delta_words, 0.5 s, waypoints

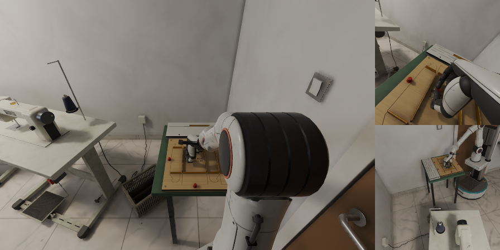R 2 645 591, -25 97 -2, -7 0 100, 0, tips 25 51 155, 26 79 157, 9 62 97, -15 58 87, -30 57 79. Base. Head -23 36. Camera 1473, 0 59 81, 100 0 0

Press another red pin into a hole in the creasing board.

R down 7 open 1t499502499i501498499m500500500r500500500l500500499 B500500500
